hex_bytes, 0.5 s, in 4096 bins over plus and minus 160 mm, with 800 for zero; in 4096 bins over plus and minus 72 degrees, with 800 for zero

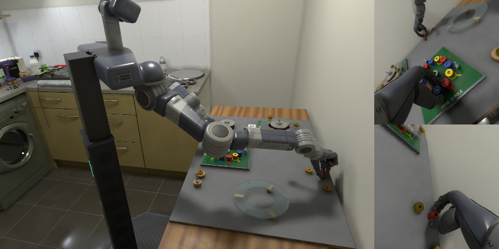R 495 672 835, 28 95 -12, 71 -12 69, 21, tips 15 28 124, 24 64 125, 7 64 125, -10 41 66, -22 39 60. L 86 658 1050, 0 100 0, -92 0 39, 21, tips 15 -29 125, 24 -64 126, 6 -66 126, -10 -43 56, -22 -41 51. Base. Camera 707, -3 45 89, 100 6 0

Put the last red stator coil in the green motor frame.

8158057757F180A7CAFC980D8A97CD7F47BA7E67F47A57DC8008017D580B8007D868A94A4CD8008007EA8B07FF87D80080077A7FF80078C7FF80283784E80B81B82E800800800
